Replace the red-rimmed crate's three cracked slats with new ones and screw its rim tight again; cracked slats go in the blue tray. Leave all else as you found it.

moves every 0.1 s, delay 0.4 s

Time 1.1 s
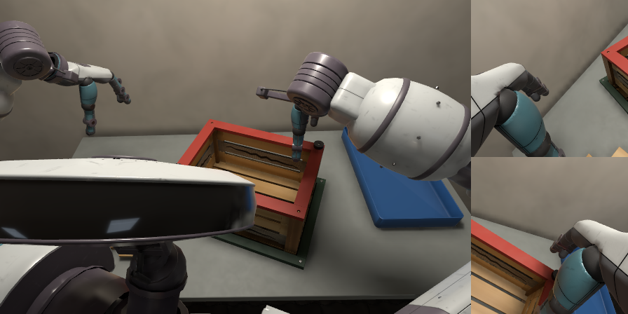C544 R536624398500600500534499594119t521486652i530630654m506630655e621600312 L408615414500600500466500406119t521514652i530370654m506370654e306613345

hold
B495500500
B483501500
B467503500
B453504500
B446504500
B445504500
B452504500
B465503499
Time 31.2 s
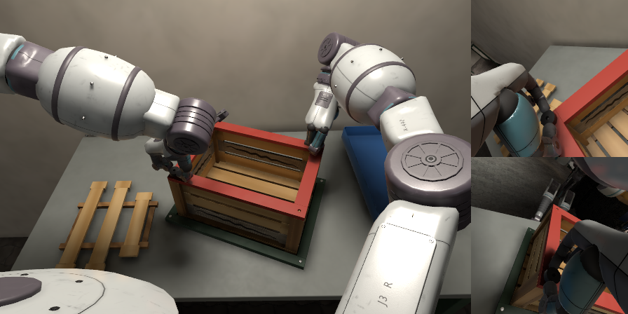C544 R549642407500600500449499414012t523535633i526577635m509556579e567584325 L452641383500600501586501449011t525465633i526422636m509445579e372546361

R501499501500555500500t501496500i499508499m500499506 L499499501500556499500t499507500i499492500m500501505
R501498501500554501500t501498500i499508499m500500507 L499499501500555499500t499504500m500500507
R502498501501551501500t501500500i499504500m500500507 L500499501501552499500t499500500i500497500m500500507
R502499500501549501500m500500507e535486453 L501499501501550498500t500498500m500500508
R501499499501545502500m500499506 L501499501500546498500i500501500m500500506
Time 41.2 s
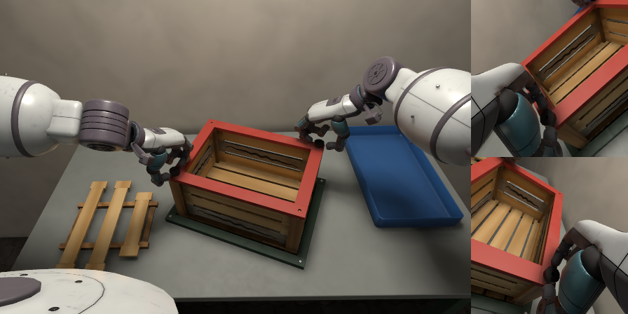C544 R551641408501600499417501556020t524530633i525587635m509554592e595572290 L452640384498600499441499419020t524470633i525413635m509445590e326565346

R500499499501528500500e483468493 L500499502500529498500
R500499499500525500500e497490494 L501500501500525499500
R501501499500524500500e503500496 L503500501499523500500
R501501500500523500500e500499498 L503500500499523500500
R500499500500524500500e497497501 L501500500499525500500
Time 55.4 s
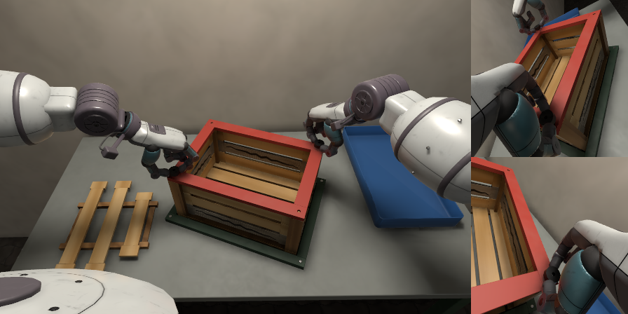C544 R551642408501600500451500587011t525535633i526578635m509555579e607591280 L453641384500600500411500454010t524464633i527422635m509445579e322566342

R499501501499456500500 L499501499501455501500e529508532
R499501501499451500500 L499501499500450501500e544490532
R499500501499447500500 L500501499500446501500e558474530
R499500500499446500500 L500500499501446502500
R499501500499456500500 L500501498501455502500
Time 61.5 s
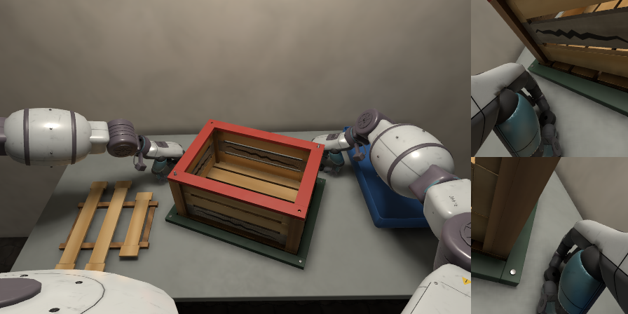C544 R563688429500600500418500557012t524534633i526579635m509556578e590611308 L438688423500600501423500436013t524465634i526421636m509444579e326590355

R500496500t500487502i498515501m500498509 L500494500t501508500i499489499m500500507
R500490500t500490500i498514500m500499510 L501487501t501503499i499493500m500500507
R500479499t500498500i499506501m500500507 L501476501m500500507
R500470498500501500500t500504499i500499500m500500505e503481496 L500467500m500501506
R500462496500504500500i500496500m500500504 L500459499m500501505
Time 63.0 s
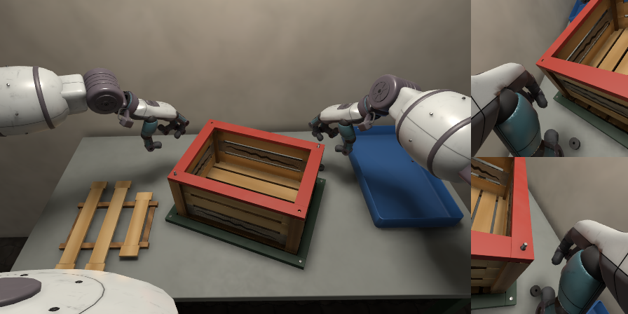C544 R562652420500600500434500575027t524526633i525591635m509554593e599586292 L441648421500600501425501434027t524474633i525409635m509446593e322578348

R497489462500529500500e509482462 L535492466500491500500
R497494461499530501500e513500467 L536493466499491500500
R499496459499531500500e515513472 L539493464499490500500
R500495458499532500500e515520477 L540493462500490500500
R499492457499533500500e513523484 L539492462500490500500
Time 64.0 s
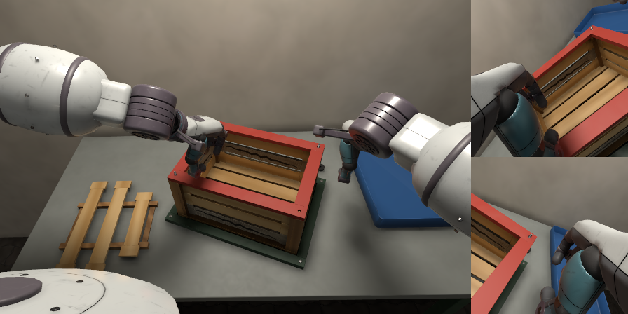C544 R559632378499600501536499593027t524526633i525591635m509554593e612574254 L478631382500600501453501412027t525474633i525409635m509446593e351549354

R499489484497513499500e498500507 L507513492500498500500e513513513
R498494491498507499500 L501510498e504511508
L500505500e500507504
hold
hold
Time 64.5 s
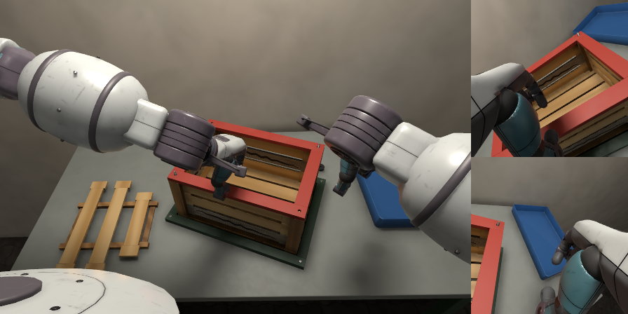C544 R558624360499600502574499567027t524526633i525591635m509554593e614582253 L491634369500600501464501407027t525474633i525409635m509446593e370548362

R501500500
hold
Ri500500501
Rt501497505i500505507m499500506
Rt500486516i500517517m498505528
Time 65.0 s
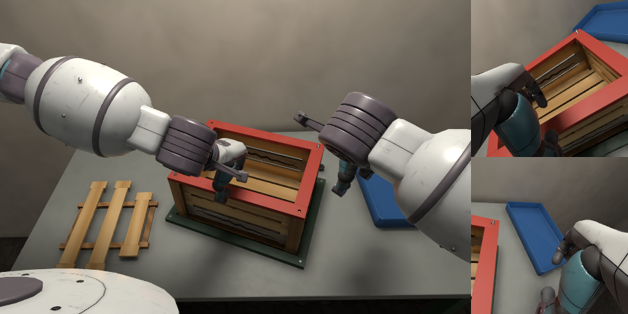C544 R558623359500600501577499564027t524526633i525591635m509554593e614582255 L491636369500600501465501406027t525474633i525409635m509446593e371551364

Rt500472519i502531517m497532552
Rt499468513i505531510m499562553
Rt499475504i504515503m502570532
Rt498488499i503507499m499541511
Rt498495499m499521500
hold
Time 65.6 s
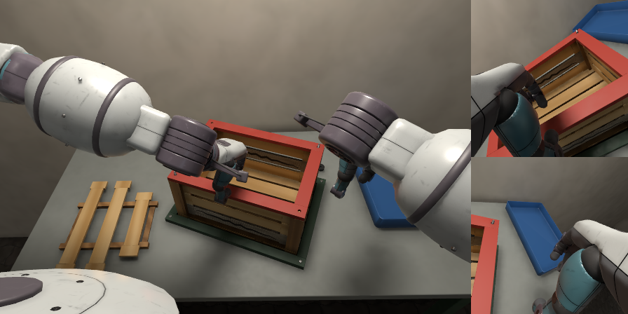C544 R558623359500600501577500564053t524512649i525611652m507559623e614582255 L491636369500600501465501406027t525474633i525409635m509446593e371551364

Ri501504499 L500501500
L500506501
L500512501
L501517501499500500500e502518511
L501519501e500528516
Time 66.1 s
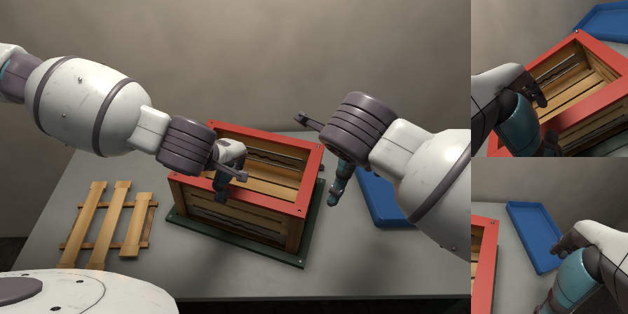C544 R558623359500600500577500564119t522487652i529625655m506629655e614582255 L491636369500600501465501406027t525474633i525409635m509446593e371551364

L500518501e501521512
L499513500e501511506
L500506499
L500502499
hold
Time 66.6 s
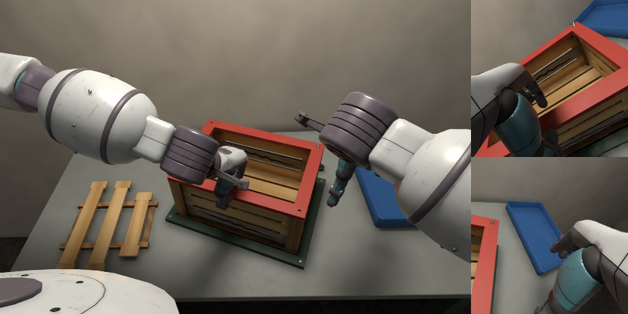C544 R558623359500600501577500564119t522486652i530629654m506630655e614582255 L491643370500600500465500406027t525474633i525409635m509446593e372558368

hold
Lt500498500i500502500
Lt499495500i500505500
hold
Lt500496500i501505500
Li500505500
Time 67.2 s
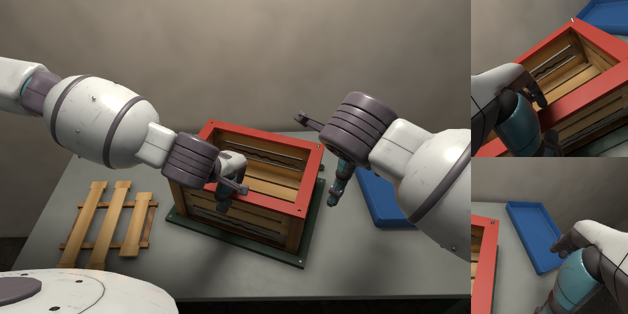C544 R558623359500600501577500564119t522486652i530629654m506630655e614581255 L491646370500600500465500406027t525474633i525409635m509446593e372561369

Lt500498500i500505500
Lt500498500i501505500
Lt500499500i500501500
Lt501497499i501505498m500500498
Lt501492497i502509496m500501496
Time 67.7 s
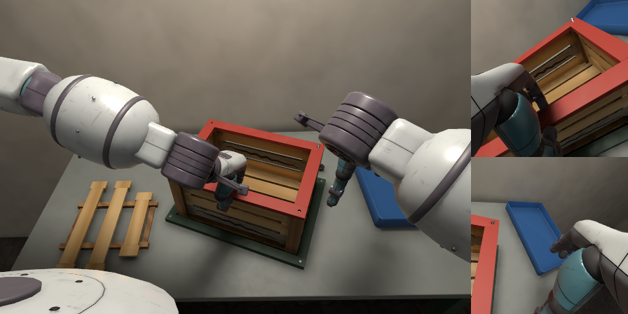C544 R558623359500600501577500564119t522486652i530629654m506630655e614581255 L491646370500600500465500406017t524469633i526417635m509446593e372561369

Lt501488495i502513494
L500499500502500499500m500500496
L500498500504500499500t501487496i502514495m500500496
L500497499506500498500m500500496
L500496499506500498500m500500496
L500496500506500498500i503514493m500500496
L500495500505500498500
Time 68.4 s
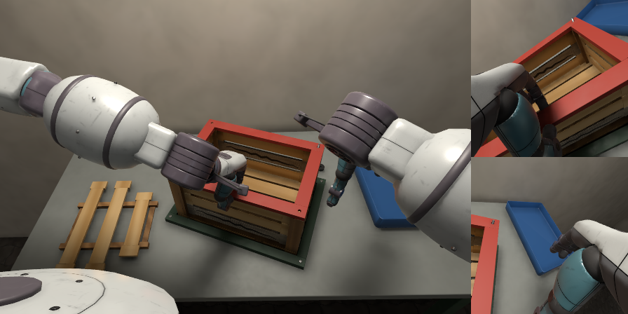C544 R558623359500600500577500564119t522486652i530629654m506630655e614581255 L491646370500600501465501406013t525466632i526420635m509446589e372561369

L500493500i503515492m500500496
L500489500
L500486500
L500484500m500498498
L500485500501500500500
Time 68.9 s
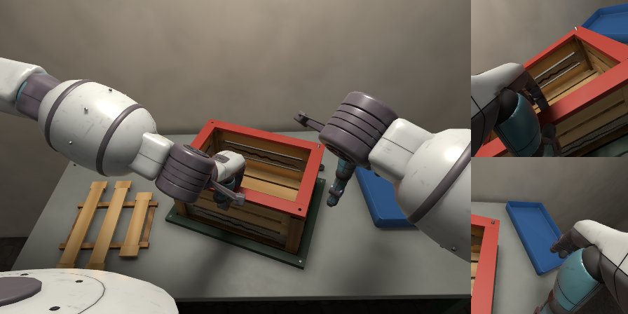C544 R558623359500600500577500564119t522486652i530629654m506630655e614581255 L491644370504599510465511407012t524465632i526419637m509446582e372559369

L500488500
L500493500
Le500503501
hold
L500500500
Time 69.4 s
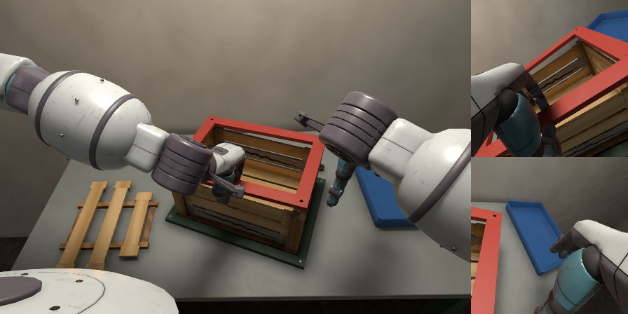C544 R558623359500600500577500564119t522486652i530629654m506630655e614581255 L491638370504599510465511407013t525465632i526419637m509445579e371556366

R499500500t500507502i500498501m500498500 L500499500
R496500500500499500500t500510502i500494501m500495500 L500493499
R491501501500498500500t500513501i500491501m500491500 L499486500
R484502502500496500500t500512500i500490500m500490500 L495480501
R476503502500495500500t499509500i500490500m500489500 L489478503501499500500
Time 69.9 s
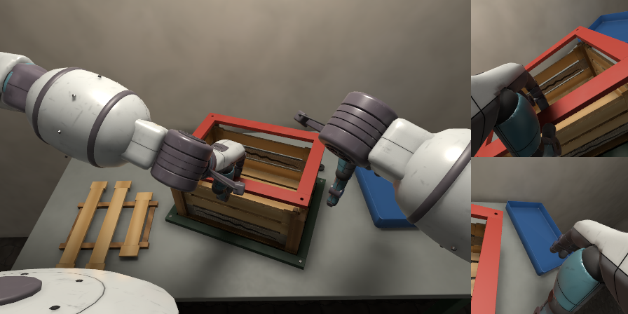C544 R558623359500600500577500564119t522486652i530629654m506630655e614581255 L491636370504599511465511407013t524465632i526419637m509444578e370556366

R467504503500493500500t499509500i500490500m500489500e492494519 L479483506501498500500
R462505504500492500500t500509500i500490500m500489500e490490521 L468490509501497499500
R459505505500491500500t500510500i500490500m500489500 L457497512501496499500t501490498
R459505505499492501500t500509500i500490500m500489500 L450499514501496500500e449519483
R463504505500492501500t500509500i500489500m500489500 L447499515501496500500e447524480
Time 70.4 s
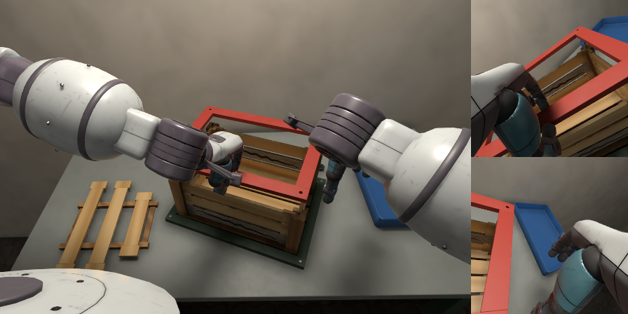C544 R552623360500600500573500568094t522503654i530616655m506618655e613581259 L489629370504599511466512407013t524465632i526419637m509444578e367553363

R468504504500493500500t500508500i500489500m500489500 L447499515501495500500e448524477
R476503502500495500500t500508500i500489500m500489500 L448499514502495501500i503516491e450524475
R481502502500496501500t500508500m500489500 L448499513502495501500e453528474
R482502502500496501500t500509500i500494500m500494500 L448499514501496500500
R479502502500495500500t500503500i500495500m500495500 L448499515501496500500
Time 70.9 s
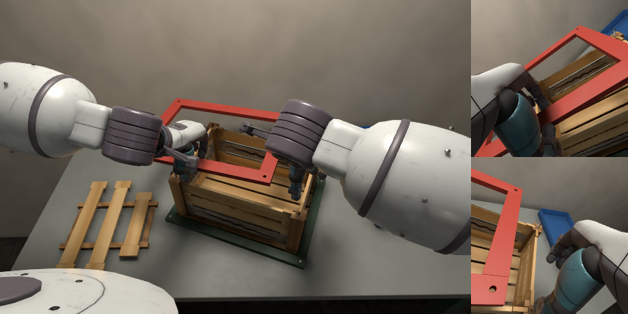C544 R532626363500600500563500578064t521516654i530600655m506601655e607577271 L467627377504599512472512405013t524465632i526419637m509444578e343560356

R472503503500494500500t500504500 L448500515501495501500
R466504504500493500500t500503499i500496499m500497499e485495523 L448499515501495501500
R462506505500492500500i500500499m500500499e482494526 L448499515501496501500
R460505505500491500500t500501500i500501500e481496527 L447499515502496500500
R461505504500491501500m500501500e481497525 L447500514502495500500
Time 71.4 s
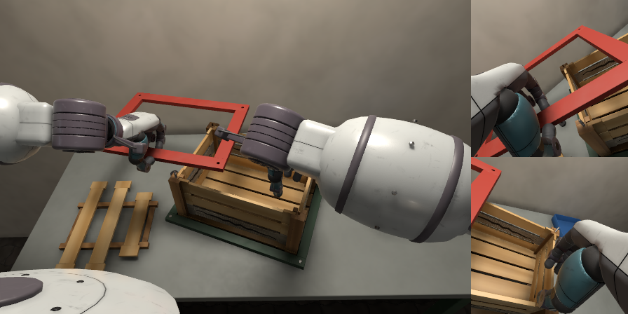C544 R522627364500600500556500583040t521527654i530588655m506588655e603576279 L442627385503599513479513403013t524465632i527419637m509444578e317575342

R465506504500492501500e482499523 L448501514501495500500
R473509503500494500500e485499519 L450506514501495501500
R480512502500496500500e489504516 L451513514501496501500
R488516501e495508511 L454521513502496501500
R494520500500499501500e498510507 L457529512502496501500
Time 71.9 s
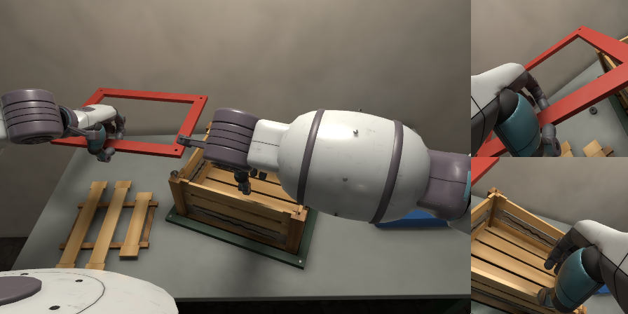C544 R503630367500600500544500590035t521530653i530586654m506586654e594573293 L415627393501599514486514402013t524465632i527419637m509444578e299594325

R498516500 L463535511501496500500
R500510500 L468540509501497500500
R500505500 L472544507502498501500
L474547507502498501500t502490498i502516490
L476547507501498500500e496515478
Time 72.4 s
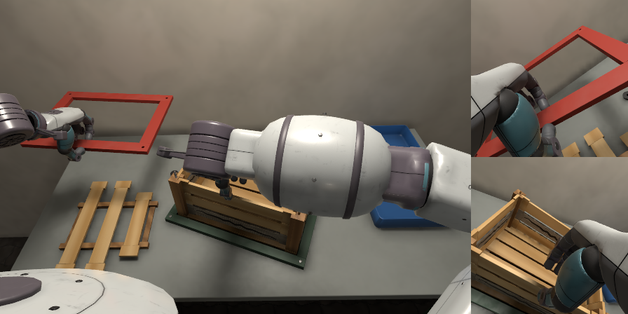C544 R491637369500600500537500593035t521530654i530586655m506586654e589576301 L387636402499599514495514401013t524465632i527419637m509444578e290614310

L476547506501498500500
L478543505501498500500
L481538505502498500500
L487527504
L492516502
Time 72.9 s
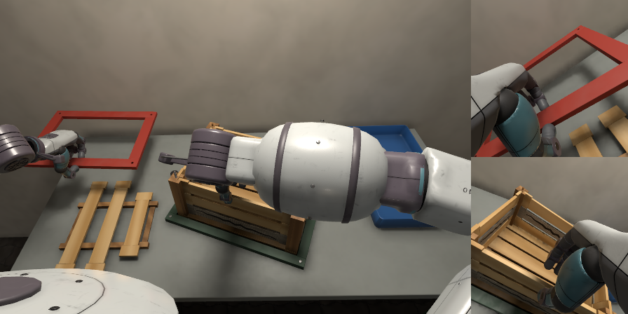C544 R491640369499600500537500593035t521530654i530586655m506586654e590577301 L372659407498599514499514401013t524465632i526420636m509444578e287626297

L496506501
hold
hold
hold
hold
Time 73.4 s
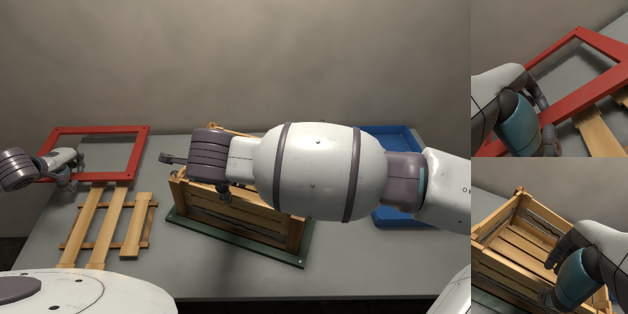C544 R491640369499600500537500593035t521530654i530586655m506586654e590577301 L363676410498599515501515401014t525466633i526420636m509444578e286630291

L500500505500500500500
L499502512499500500500
L499503518498500501500
L499505520498500501500
L499510515
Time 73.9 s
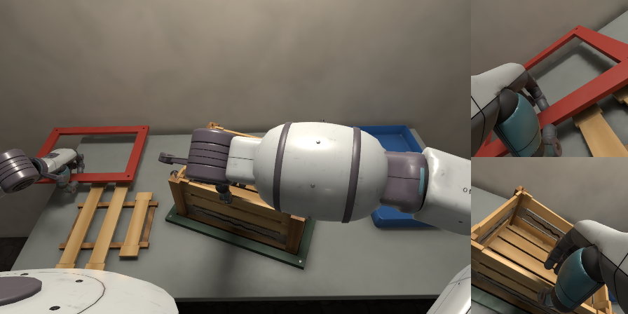C544 R491640369499600500537500593035t521530654i530586655m506586654e590577301 L363677410498599515501515401014t525466633i526420636m509444578e286630290

L499515507500500500500
L499516502499500500500
L500514501498500500500
L500511501496500500500
L500508501494500499500
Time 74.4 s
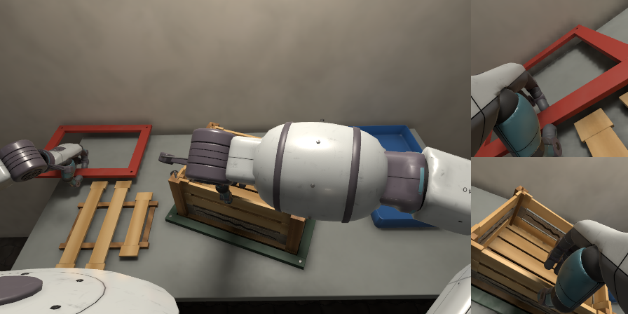C544 R491640369499600500537500593035t521530654i530586655m506586654e590577301 L363679417497599511501511401014t525466633i526420636m509444578e287624299

hold
hold
L500499499500500500500
hold
hold
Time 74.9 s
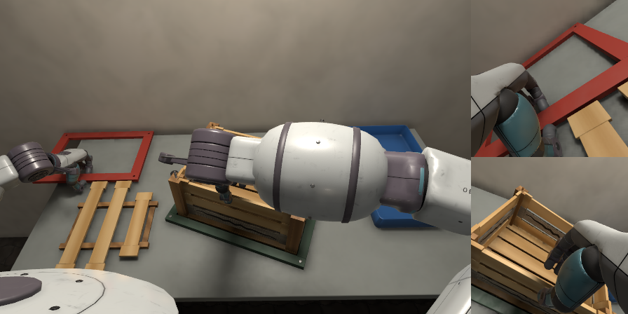C544 R491640369499600500537500593035t521530654i530586655m506586654e590577301 L363687418497600504501504400014t525466633i526420635m509444578e288621303

R501504500500499500500t500503500i500498500m500499501 L500501500499500500500t501491497i502512494
R501509500t500506500i500494500m500496501 Lt501497499i501504498
R501515500t500506500m500495500 Lt500501500i500499500
R500518500501500499500t500505500i500494500m500494500
R500517499t500505500i500494500m500494500 Lt500501500
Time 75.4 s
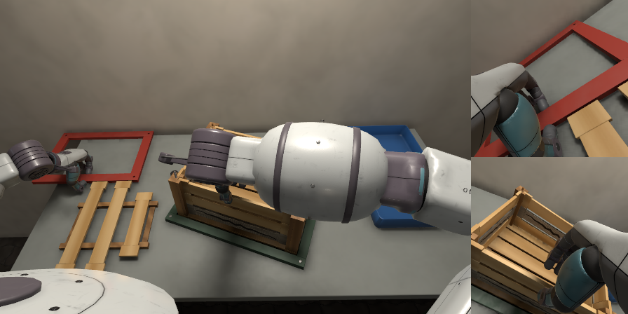C544 R491640369499600500537500593035t521530654i530586655m506586654e590577301 L363687418497600503501503400014t525467634i526420635m509444578e288621304

R500513499t500505500i500494500m500495500 L500499500t500501500i500500499
Rt500505500i500494500m500494500e500500500 L500496500t500503500i500498500
R500501500500499500500t500505500i500494500m500494500 L500491500t500507499i499492499m500501504
Rt500505500i500494500m500494500 L500485500t499509500i498489500m500502509
Rt500505500i500494500m500494500 L501479500t499505500i499492500m500502509
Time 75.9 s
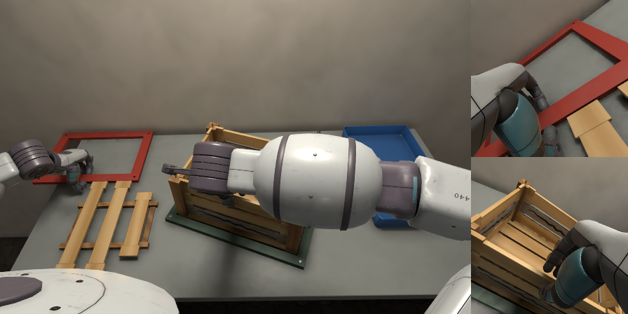C544 R491646369500600500536500593023t521537654i530579655m506580655e590581302 L363688418497600502501502400017t525468634i526418636m509444578e288621304

Rt500505500i500493500m500494500 L502475501500501500500t499501500m500501509
Rt500500499i500499499m500494499 L503474502500504500500i500501500m500500506
R500501500t500508497i500494497m500498498 L507473504500509500500i500501500
Rt501515495i500491496m500497497 L512473507500514500500m500499502
Rt502521493i499487495m500495497 L517475509499518500500
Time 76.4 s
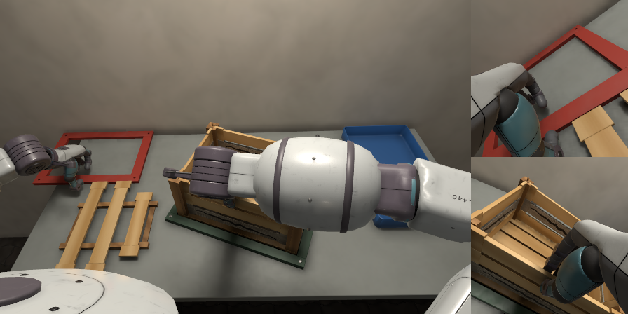C544 R491649369500600500535499594006t522544654i530570655m506571655e590581302 L363683418497600502501502400028t525476634i525409635m509446584e288621303

R500499500 L519477510499521500500
R500494500 L519477510499522499500
R500486500t502518494 L519478510500522499500
R500476500 L517480509500519499500
R500468500e499482493 L514483508499516499500
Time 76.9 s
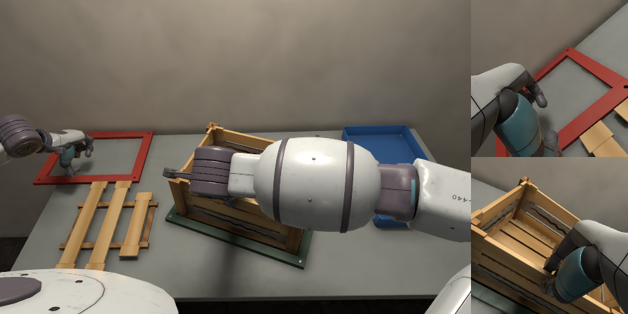C544 R491649369500600500535499594003t521545653i530568655m506569654e590582302 L367669420498600502486502401028t524476634i525409635m509446592e289619306

R500464500e498478492 L511487506499513499500
R499463500 L509489505500510499500
R497467498500501500500 L510488505500511500500
R494475495 L512486506500514500500
R488487491500502500500 L515482509499518500500e509484519
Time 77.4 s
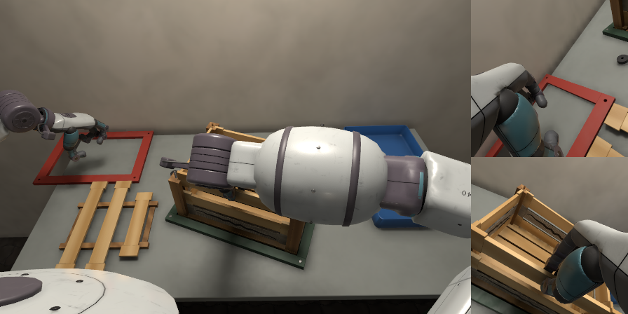C544 R492640369500600500535499594003t521546653i529568655m505569655e590577301 L377657425499600502448501414028t524476634i525409635m509445592e292611314

R481499485500504500500 L518480510499520499500
R473511478499505500500e476489518 L520479510499521499500
R467520474499506500500 L519477511499521500500
R468529474500506500500 L517480509499520500500
R473537478500505500500 L515484508499517500500
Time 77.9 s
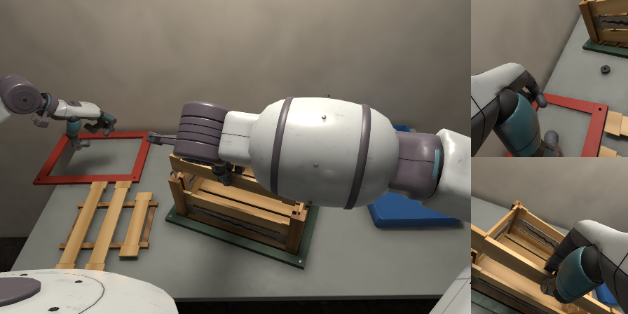C544 R490626367500600501536499593002t521546653i529568655m505569655e587569300 L383651427499600502431501427028t524476634i525409635m509445592e296604321

R483545486499503500500e477515525 L510489506499511500500
R491550493499502500500e485521521 L507492504500507500500
R496553496e491527518
R499552498e494529515 L501499500
R500547499
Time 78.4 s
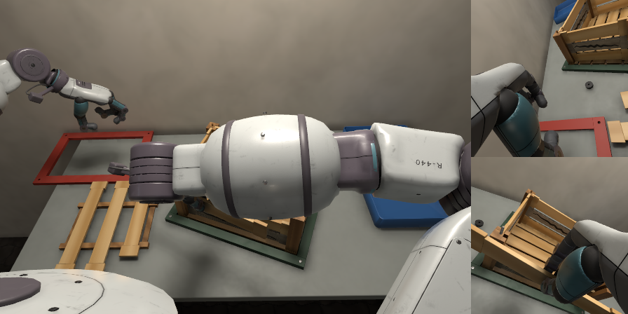C544 R474637355500600501546499589002t521546653i529568655m505569655e574568312 L393639432500600500408500460028t524476634i525409635m509445592e305593333

R500539500
R500529500
R500519500
R500509499
Re499497500
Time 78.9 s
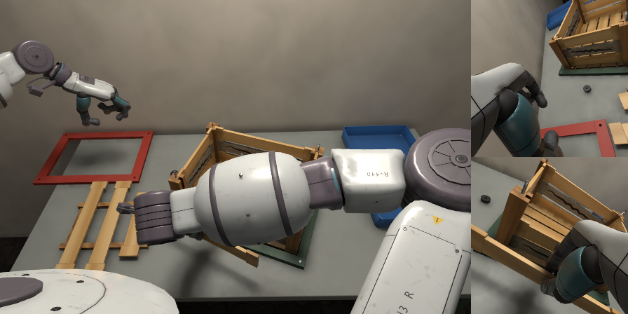C544 R471664353500600500547500588002t521546653i529568655m505569655e570581322 L395637433500600500406500466028t524476634i525409635m509445592e307591335

hold
hold
R500503500
R500506501501500499500
R500510500
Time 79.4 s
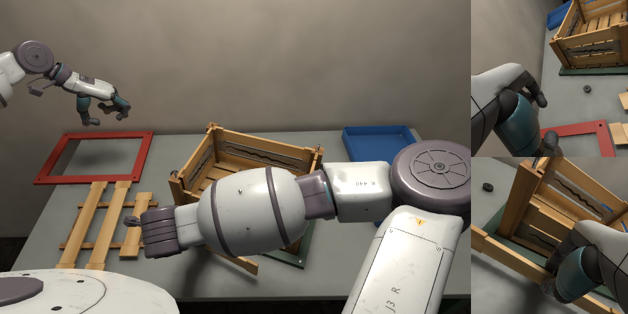C544 R471673353500600500547500588002t521546653i529568655m505569655e569587324 L395637433500600500406500465028t524476634i525409635m509445592e307591335

R500511500
R499511500501500500500
R499509500
hold
R500501500
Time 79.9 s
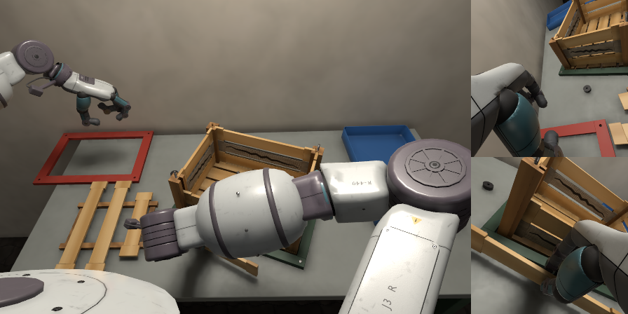C544 R471675353501600501547499588002t521546653i529568655m505569655e568588325 L395637433500600500406500465028t524476634i525409635m509445592e307591335

hold
hold
R500500500t501509498i500494498m500497499
R500501500t501500500i500499500m500499500
Rt500499500i500501500m500501500
R500499500
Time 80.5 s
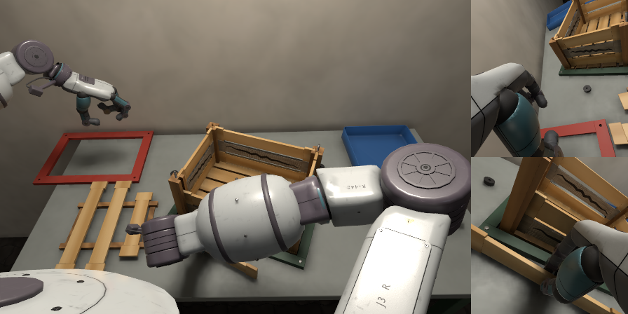C544 R471678353501600502547498588002t521546653i529568655m505569655e567591326 L395637433500600500406500465028t524476634i525409635m509445592e307591335

R500493500t500500499i500501500m500502500
R500486500t500500499i500501500e501489497
R500477500t500496500i500505500m500505500e502482495 Le500499500
R500469500t500491500i500510499m500508499e502480493
R500462500t500490500i500511499m500511499e504475490
